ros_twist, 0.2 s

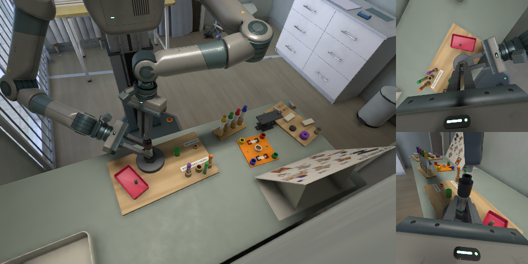R 522 -67 93, 50 77 -41, 84 -54 0, 25. L 522 -74 213, 16 -16 -97, -72 -69 -1, 10. Base. Camera 992 -122 847, -53 29 -80, 39 92 8

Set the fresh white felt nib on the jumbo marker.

right_twist: {linear: {x: 0.000, y: 0.000, z: 0.000}, angular: {x: 0.00, y: 0.00, z: 0.00}}
right_gripper: {position: 0.000}
left_twist: {linear: {x: -0.001, y: 0.000, z: -0.002}, angular: {x: 0.00, y: 0.00, z: 0.00}}
left_gripper: {position: 0.006}
cmd_vel: {linear: {x: 0.000, y: 0.000}, angular: {z: 0.00}}
